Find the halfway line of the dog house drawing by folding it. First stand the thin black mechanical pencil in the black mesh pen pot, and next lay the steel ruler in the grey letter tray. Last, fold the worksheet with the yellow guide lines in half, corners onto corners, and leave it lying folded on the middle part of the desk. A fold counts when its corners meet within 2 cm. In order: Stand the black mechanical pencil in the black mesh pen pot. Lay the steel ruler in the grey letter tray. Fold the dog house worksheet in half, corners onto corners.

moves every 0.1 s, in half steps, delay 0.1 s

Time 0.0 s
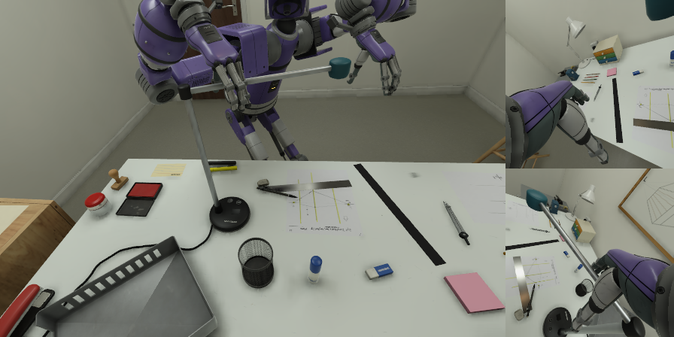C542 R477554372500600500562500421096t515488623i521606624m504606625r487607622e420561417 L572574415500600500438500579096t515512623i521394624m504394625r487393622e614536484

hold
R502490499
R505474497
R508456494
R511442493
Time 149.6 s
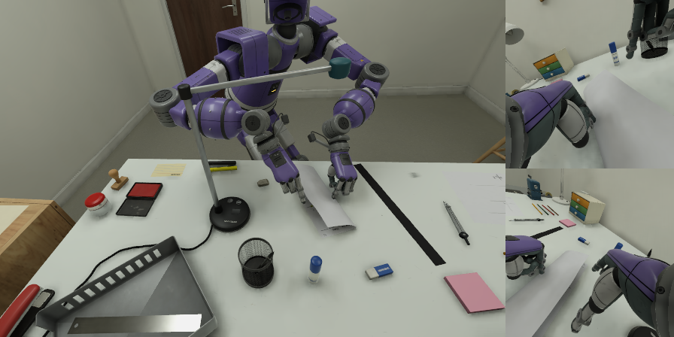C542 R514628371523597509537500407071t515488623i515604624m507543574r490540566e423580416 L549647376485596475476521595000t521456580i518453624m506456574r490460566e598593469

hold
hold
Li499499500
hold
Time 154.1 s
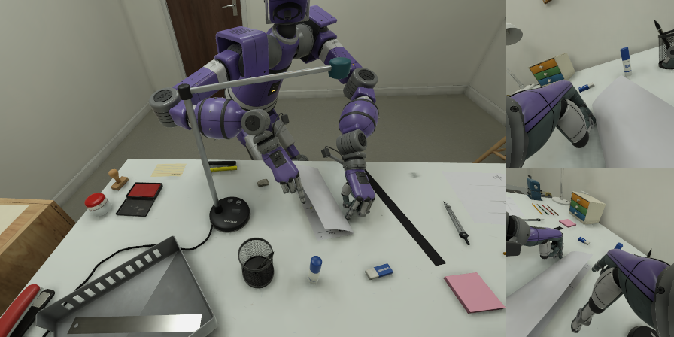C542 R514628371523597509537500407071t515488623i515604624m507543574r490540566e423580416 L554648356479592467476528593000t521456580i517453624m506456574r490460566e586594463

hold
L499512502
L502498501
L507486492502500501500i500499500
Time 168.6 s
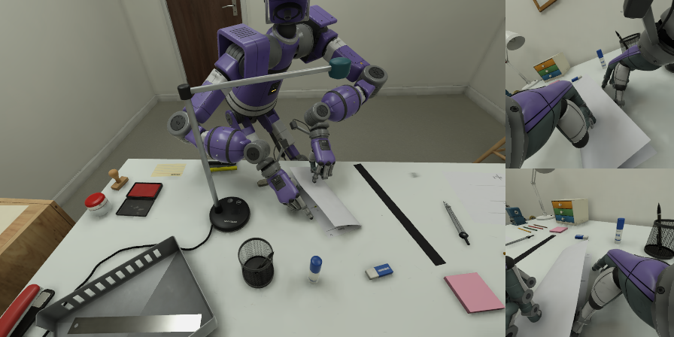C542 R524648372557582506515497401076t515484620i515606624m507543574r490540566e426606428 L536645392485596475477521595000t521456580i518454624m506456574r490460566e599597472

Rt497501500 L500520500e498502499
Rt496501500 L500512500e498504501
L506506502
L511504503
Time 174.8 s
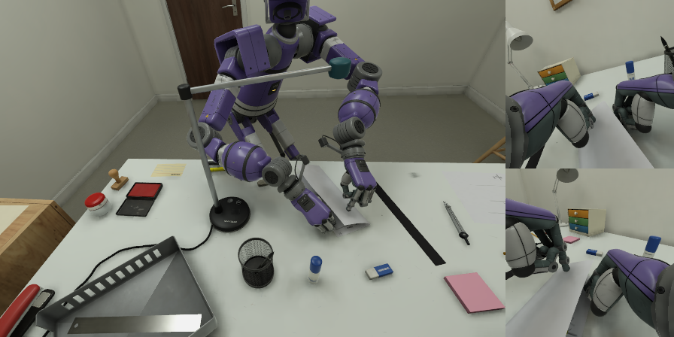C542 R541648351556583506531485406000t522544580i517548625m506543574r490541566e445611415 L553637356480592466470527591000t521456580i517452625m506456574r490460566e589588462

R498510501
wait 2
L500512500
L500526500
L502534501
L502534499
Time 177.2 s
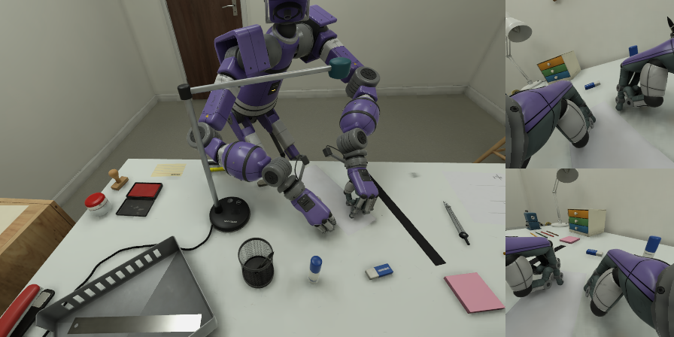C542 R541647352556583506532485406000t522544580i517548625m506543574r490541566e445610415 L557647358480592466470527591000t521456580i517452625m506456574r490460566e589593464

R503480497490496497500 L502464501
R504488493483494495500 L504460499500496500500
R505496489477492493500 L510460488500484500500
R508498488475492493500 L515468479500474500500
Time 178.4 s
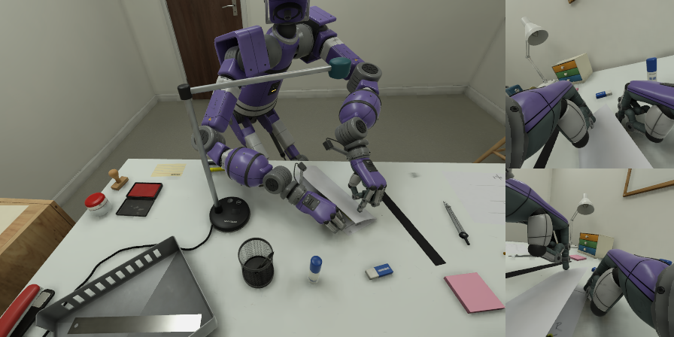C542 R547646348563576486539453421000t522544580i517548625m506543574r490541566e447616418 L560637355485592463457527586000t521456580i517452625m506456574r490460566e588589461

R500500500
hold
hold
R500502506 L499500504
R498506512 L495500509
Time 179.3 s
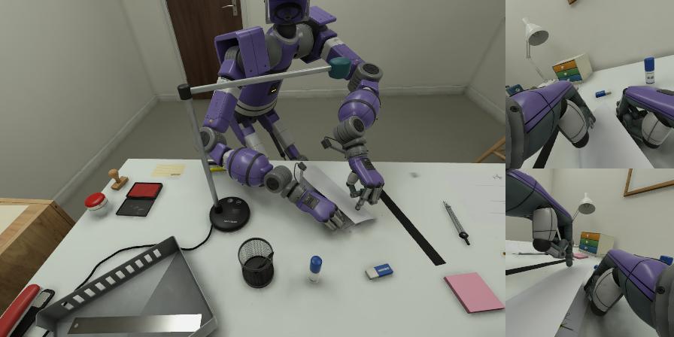C542 R547648350563576486539453421000t522544580i517548625m506543574r490541566e447618420 L559637357485592463457527586000t521456580i517452625m506456574r490460566e590590463

L500500500
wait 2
L500512500
L500526500
Ri500499500 L500536500
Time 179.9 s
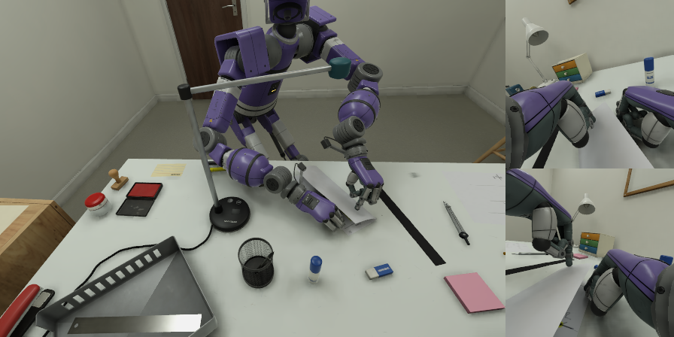C542 R547648350563576486539453421000t522544580i517548625m506543574r490541566e447618420 L559638357485592463457527586000t521456580i517452625m506456574r490460566e589591463

L501534498
L502530501
L502526501
L506520502
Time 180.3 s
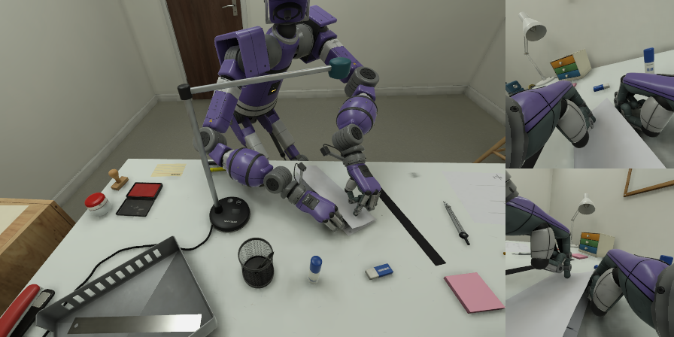C542 R547648350563576486539453421000t522544580i517547624m506543574r490541566e447618420 L559645357485592463457527586000t521456580i517452625m506456574r490460566e587594463

L506514502
L507508504
L511504505
Ri500501500 L513502506
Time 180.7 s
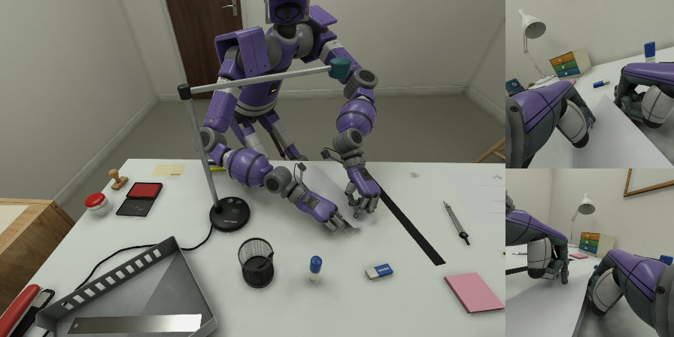C542 R547648350563576486539453421000t522544580i517547624m506543574r490541566e447618420 L560647357485592463457527586000t521456580i517452625m506456574r490460566e588596464

L515500506e515494506
L513500506
L511500505
R499506502
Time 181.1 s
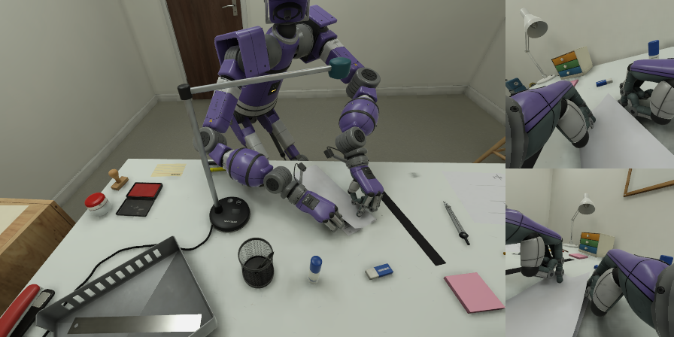C542 R547648350563576486539453421000t521544580i517547624m506543574r490541566e447618420 L563647359485592463457528586000t521456580i517452625m506456574r490460566e591595465

hold
Li500501500
hold
hold
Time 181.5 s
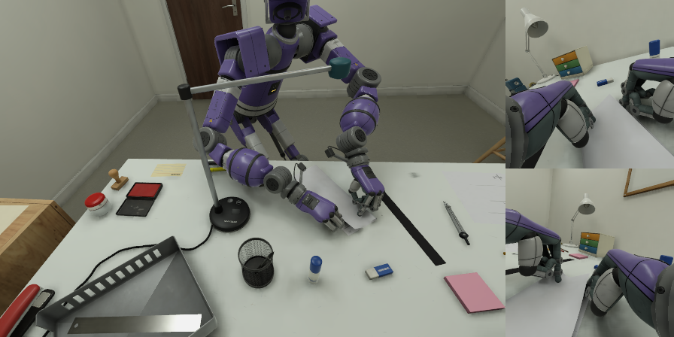C542 R547648350563576486539453421000t521544580i518547624m506543574r490541566e447618420 L564647359485592463457527586000t521456580i517453624m506456574r490460566e591595465

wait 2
Ri499502501
Li500499500
Ri499504501
Ri499503500 Li500498501
hold
Ri499504501
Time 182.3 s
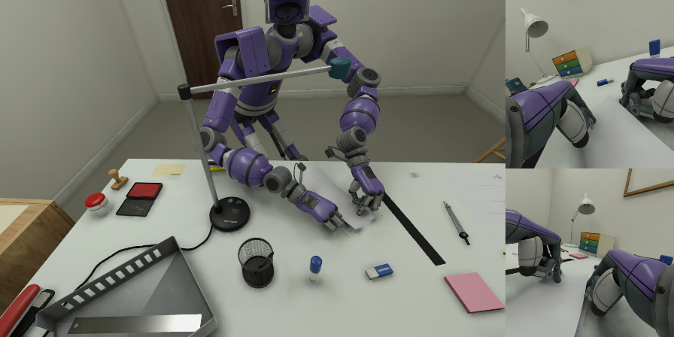C542 R547648351563576486539453421000t521544580i517548624m506543574r490541566e447618420 L564647359485592463457527586000t521456580i518453624m506456574r490460566e591595465

Li499497501
hold
hold
Ri499504501
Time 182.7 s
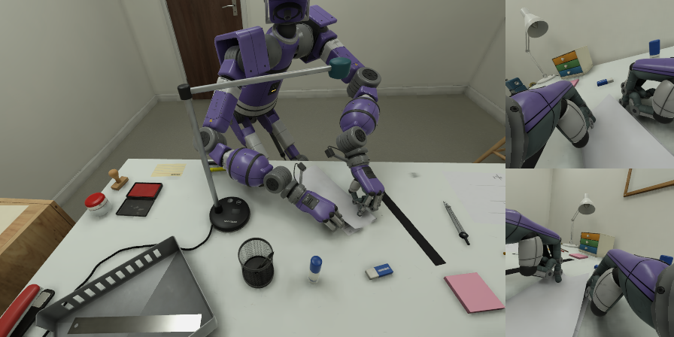C542 R547648351563576486539453421000t521544580i517548624m506543574r490541566e447618420 L563647359485592463457527586000t521456580i517451625m506456574r490460566e591595465

Ri499505501
L504502501i500501500
L508502502
L511502505
Ri499505501 L511502505
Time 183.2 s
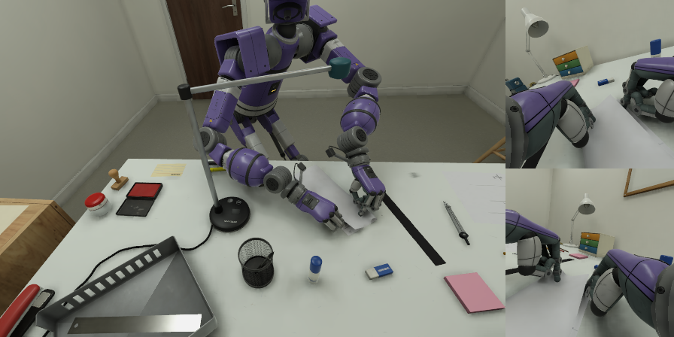C542 R547648351563576486539453421000t521544580i517548625m506543574r490541566e447618420 L565647360485592463457527586000t521456580i517451625m506456574r490460566e592595466

Ri499506501 L509502505
hold
Ri499506501 Li500501500
Ri499506501
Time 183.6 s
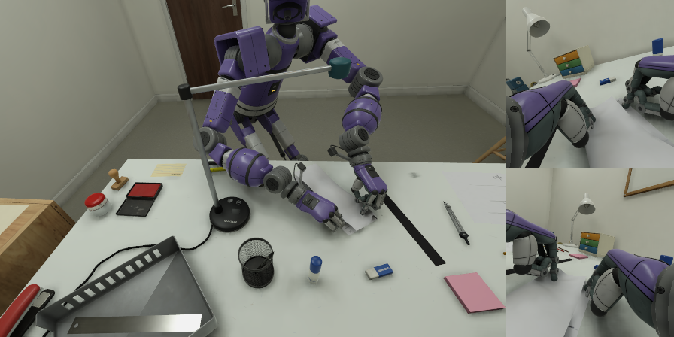C542 R547648351563576486539453421000t521544580i517549625m506543574r490541566e447618420 L566647360485592463457527586000t521456580i517451625m506456574r490460566e593595467

Ri499507501
hold
hold
hold
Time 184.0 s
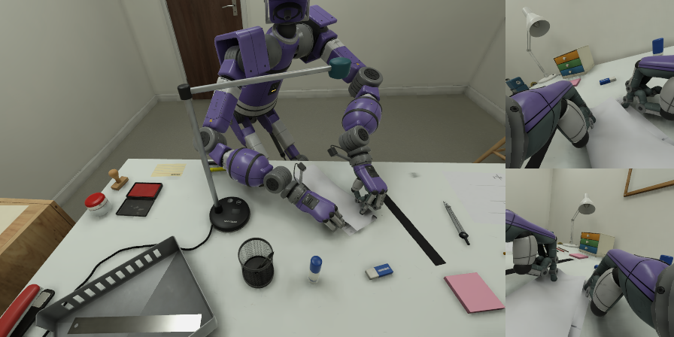C542 R547648351563576486539453421000t521544580i517550625m506543574r490541566e447618420 L566647360485592463457527586000t521456580i517453624m506456574r490460566e593595467

hold
L498492499
L496482499
L492470498i500499500
L485460502
L476452512e515476498
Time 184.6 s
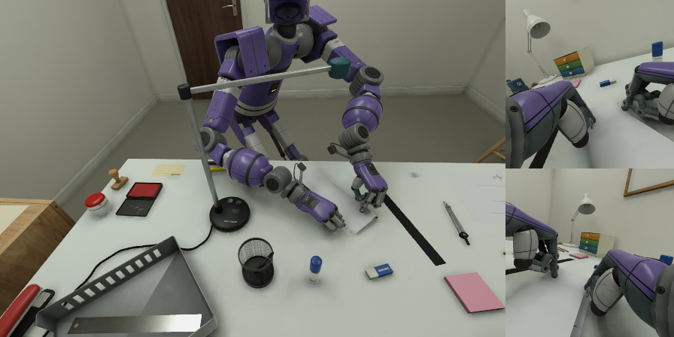C542 R547648351563576486539453421000t521544580i517551625m506543574r490541566e447618420 L564642360485592463457527586000t521456580i518454624m506456574r490460566e594593466

Ri499505501 L471456521e516478503
L478472516i500498501e511486503
hold
hold
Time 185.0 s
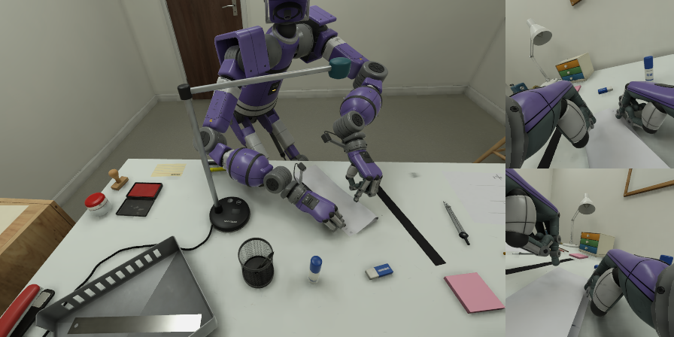C542 R547648351563576486539453421000t521544580i517551625m506543574r490541566e447618420 L560636363485592463457528586000t521456580i518454624m506456574r490460566e596590467

hold
Ri499504501
hold
Ri499503500
R500502500i499502500
R501496498
R495492496
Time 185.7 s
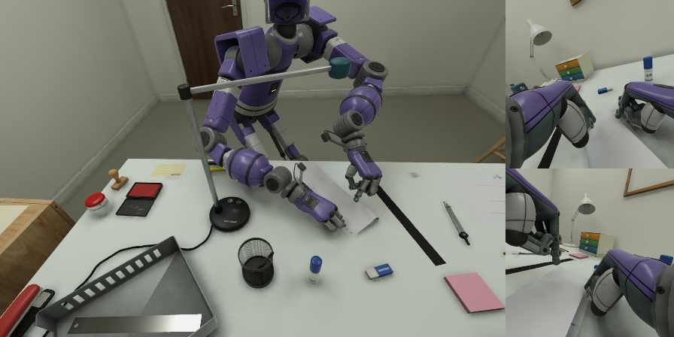C542 R547648351563576486539453421000t521544580i517550625m506543574r490541566e447618420 L560636363485592463457527586000t521456580i518452625m506456574r490460566e596590467

R489490495i499502500
R479488494i500499500 L496500507
R470488497i500499500 L489498516
R462488509 L481498528
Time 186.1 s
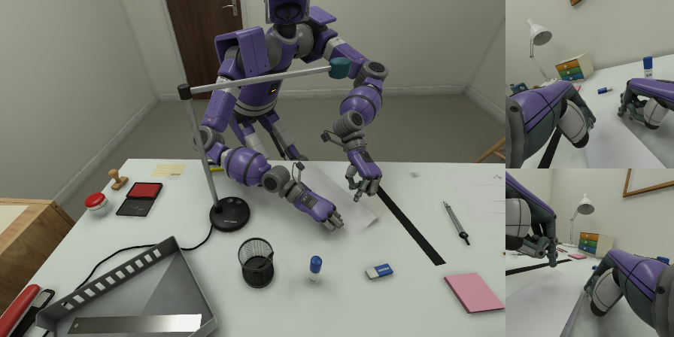C542 R544646350563576486539453421000t521544580i517548625m506543574r490541566e443615420 L560636364485592463457527586000t521456580i518452625m506456574r490460566e597590467

R455490526 L474498538
R453492546 L468498551
R452496569 L463496560e518506518
R454498582 L457494567e516506515
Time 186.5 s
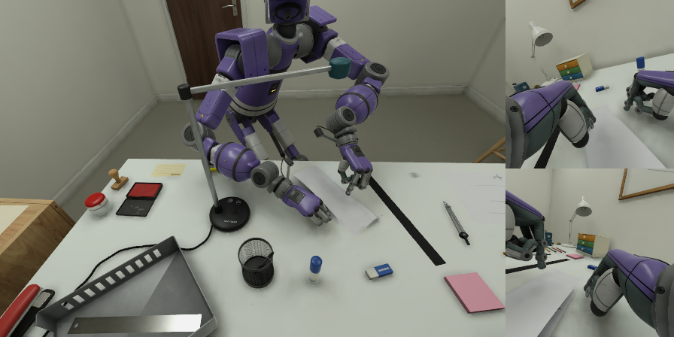C542 R534644359563576486539453421000t521544580i517548625m506543574r490541566e433613428 L553635375485592463457528586000t521456580i518452625m506456574r490460566e600592471

R455500587 L457496568e512508514
R456500583 L457498568e509514513
R457500581 L457496567e505512512
R461500574 L461496559e500512508
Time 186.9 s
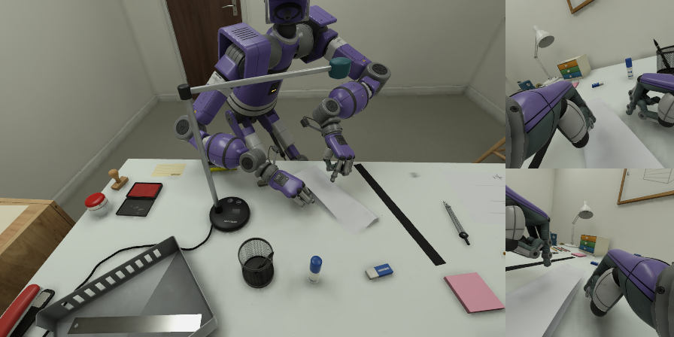C542 R525644376563576486539453421000t521544580i517548625m506543574r490541566e423614444 L545634389485592463457528586000t521456580i518452625m506456574r490460566e602595473

R468500564 L467496548e499510504
R474500551 L476500539e499508502
R483500537 L481500528
R489500522 L489498517
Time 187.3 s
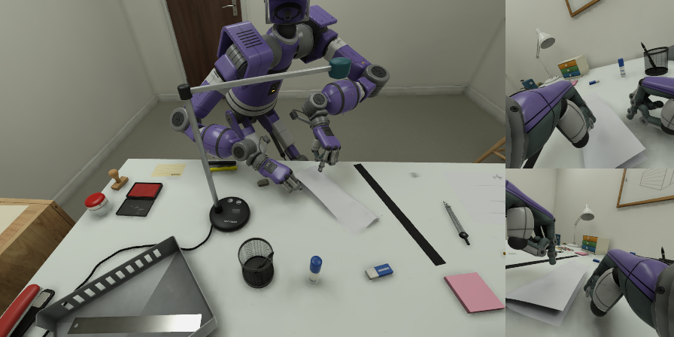C542 R519643387563576486539453421000t521544580i517548625m506543574r490541566e418612455 L540633397485592463457528586000t521456580i518452625m506456574r490460566e602597474

L493500508
R499500502 L499500502
hold
hold
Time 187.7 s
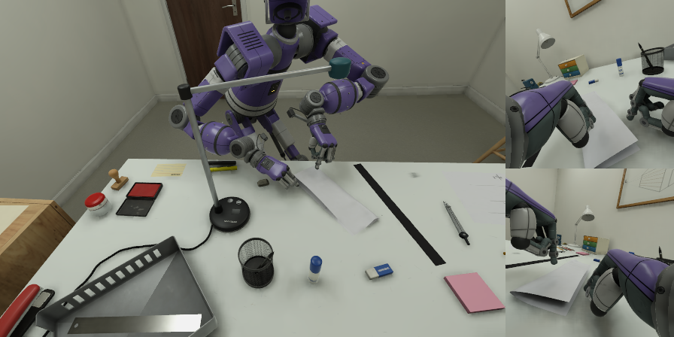C542 R519643389563576486539453421000t521544580i517548625m506543574r490541566e417612456 L539633399485592463457527586000t521456580i518452625m506456574r490460566e602597474

R498506506 L513508512
R498510512 L526518524
R499512516 L540528539
R499512516 L545534545e539508551
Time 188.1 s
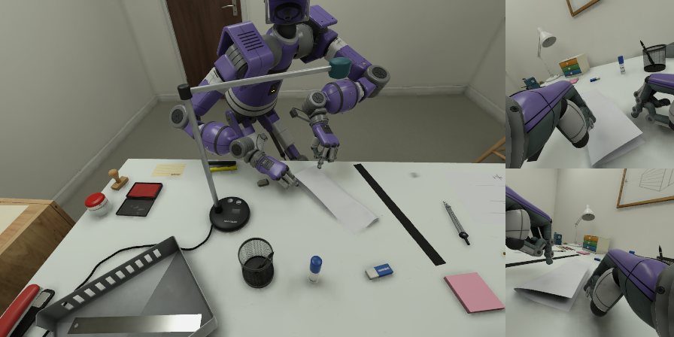C542 R519645391563576486539453421000t521544580i517548625m506543574r490541566e418613458 L545637404485592463457527586000t521456580i518452625m506456574r490460566e606599480

R502512515 L537544538e532510547
R502510513 L526548526e516516536
R502506509 L512544514e506518523
R502504507 L505530506
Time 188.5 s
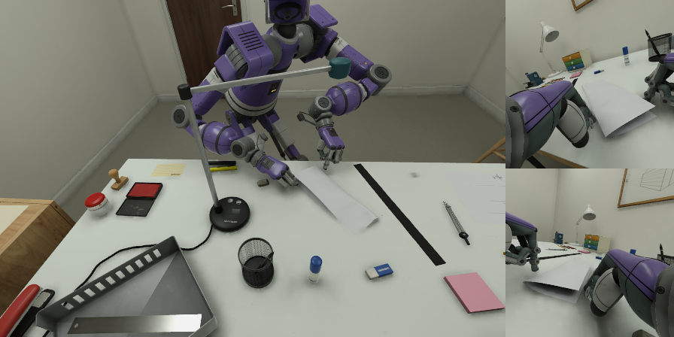C542 R519647393563576486539453421000t521544580i517548625m506543574r490541566e418614461 L549645409485592463457528586000t521456580i518452625m506456574r490460566e611601487

R508502509 L501518502
R514502508 L500506500
R517500507
R517500507 Li499500500
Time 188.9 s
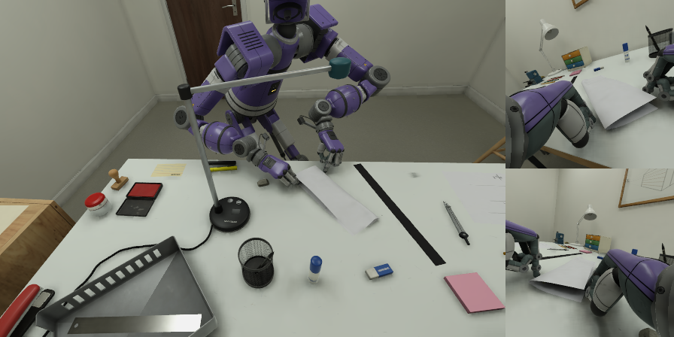C542 R522647395563576486539453421000t521544580i517548625m506543574r490541566e420616462 L550647409485592463457527586000t521456580i518452625m506456574r490460566e610603488

R514500508
R512500508
R507504504
R504506501
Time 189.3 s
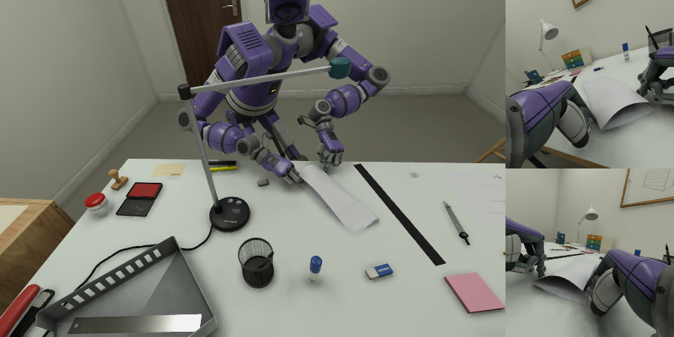C542 R524648396563576486539453421000t521544580i517548625m506543574r490541566e422619463 L550647409485592463457527586000t521456580i517452624m506456574r490460566e610603488

R500506500
R500506500
hold
R500506500
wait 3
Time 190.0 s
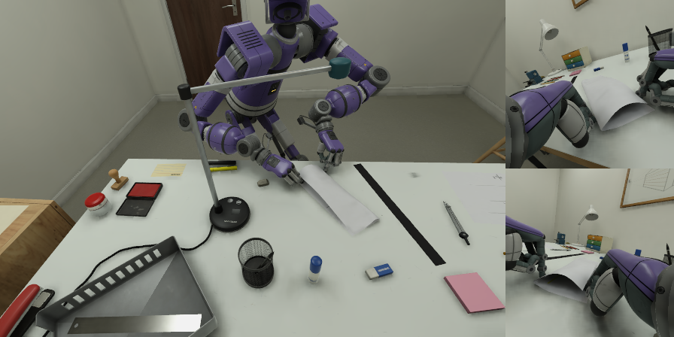C542 R524648396563576486539453421000t521544580i517548625m506543574r490541566e422619464 L549647409485592463457527586000t521456580i517452625m506456574r490460566e610603488

L502490501
L502480501
L497468497
L490462493
L477460487e490482472
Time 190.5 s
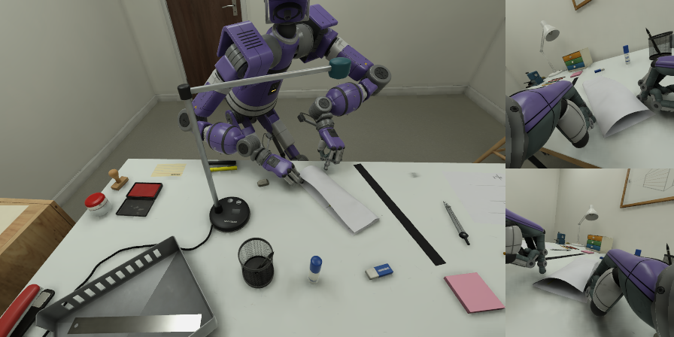C542 R524648396563576486539453421000t521544580i517548625m506543574r490541566e422619464 L549643409485592463457527586000t521456580i517452625m506456574r490460566e611601486

L468466482e482484463
L464482481
L466500481
L477514487
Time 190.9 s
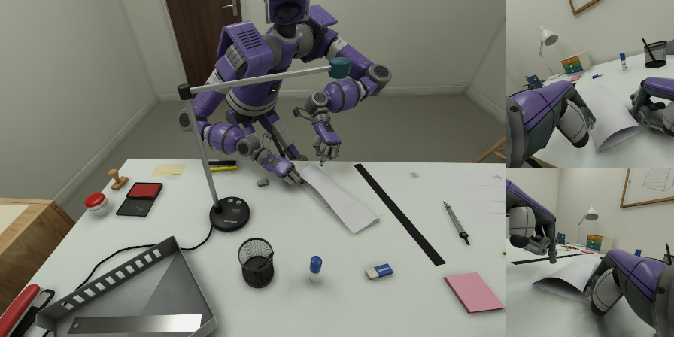C542 R524648396563576486539453421000t521544580i517548625m506543574r490541566e422619464 L542638405485592463457527586000t521456580i517452625m506456574r490460566e606599480

Ri500499500 L486522492
L494526498
L500528500
L503528503e500508506
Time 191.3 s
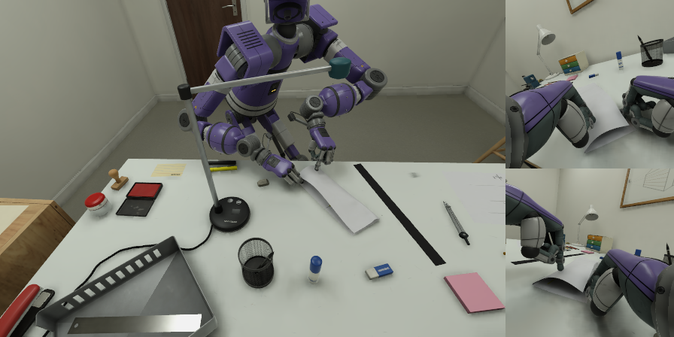C542 R524648396563576486539453421000t521544580i517548625m506543574r490541566e422619464 L540641404485592463457527586000t521456580i517452625m506456574r490460566e603603480

L505528504
L506520502
L506516502
L506510502
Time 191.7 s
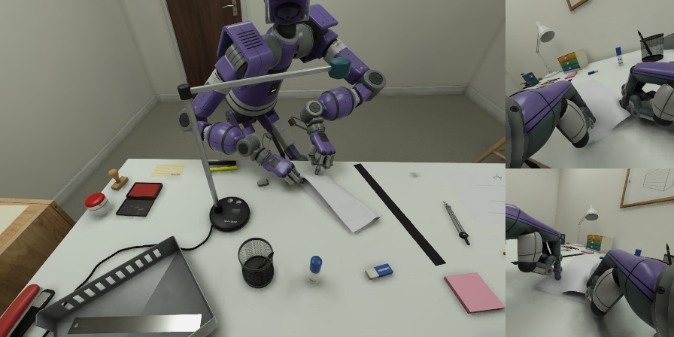C542 R524648396563576486539453421000t521544580i517548625m506543574r490541566e422619464 L541646405485592463457527586000t521456580i517452625m506456574r490460566e604604481

L506506502
L507502504
L507502504
hold
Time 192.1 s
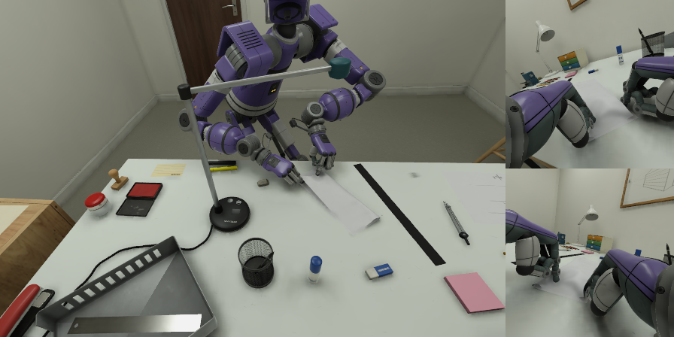C542 R524648396563576486539453421000t521544580i517548625m506543574r490541566e422619464 L542647405485592463457528586000t521456580i517452625m506456574r490460566e605604482

hold
Ri500498499
hold
Ri501497499
Ri500499500
hold
Ri500497499 L501498498
